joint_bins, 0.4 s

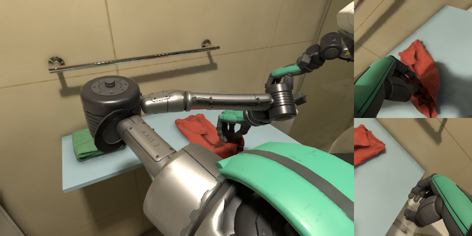R joints 110 88 -88 131 -100 70 -146, 437 -279 141, 0 -1 -100, 98 19 -1, 24, tips 15 27 124, 21 66 125, 4 66 126, -13 67 122, -28 69 110. L joints 105 22 -92 133 55 -101 109, 363 -28 92, 11 0 -99, -99 -1 -11, 0, tips 17 -45 122, 22 -58 126, 3 -49 123, -13 -48 122, -27 -50 110. Torso joints 242. Base. Camera 7 336 467, 76 -37 -54, -44 -90 0

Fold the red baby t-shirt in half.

128 128 128 128 128 128 128 64 128 128 128 128 128 128 128 128 128 128 128 128 128 128 128 132 133 136 116 134 133 111 0 128 128 128 128 128 128 128 128 128 128 128 128 128 128 128 128 128 128 128
